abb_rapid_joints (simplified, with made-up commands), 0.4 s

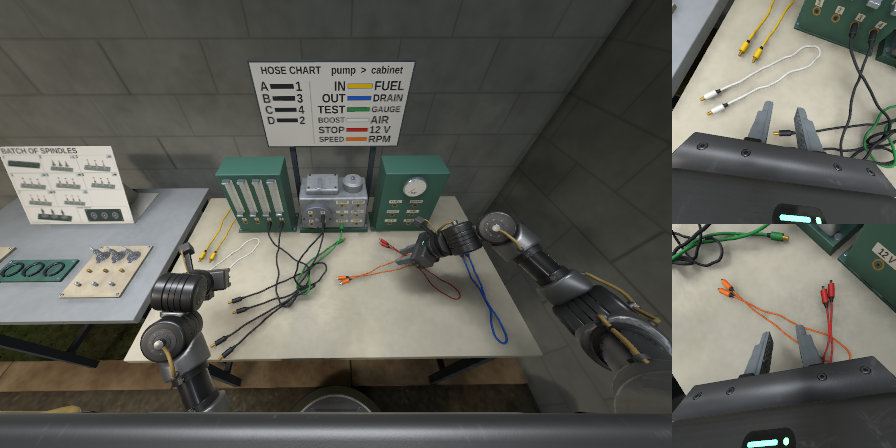R joints 38 41 -40 97 -70 -20 57, 541 -215 99, 28 50 -82, 88 -48 0, 33. L joints -1 -10 26 134 -31 -90 11, 452 342 139, 61 18 -77, 18 -98 -8, 31. Torso joints 873. Base. Head 0 48. Camera 129 0 717, 67 0 -74, 0 -100 0
T_ROB_R: MoveAbsJ [38.4,40.6,-40.2,97.3,-69.8,-19.6,56.8], v10, fine, tool0;
T_ROB_R: g_MoveTo 33.1;
T_ROB_L: MoveAbsJ [-1.2,-9.6,25.6,134.1,-31.3,-89.8,11.1], v10, fine, tool0;
T_ROB_L: g_MoveTo 31.3;
Set_torso [873.2];
Set_base [0.0,0.0,0.0];
Set_head [0.1,48.0];

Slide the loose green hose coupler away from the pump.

T_ROB_R: MoveAbsJ [48.5,25.6,-47.8,73.5,-68.0,-17.5,42.1], v300, fine, tool0;
T_ROB_L: MoveAbsJ [-1.3,-9.4,25.5,133.9,-31.7,-89.4,11.8], v10, fine, tool0;
Set_torso [874.7];
Set_base [-0.1,0.0,0.0];
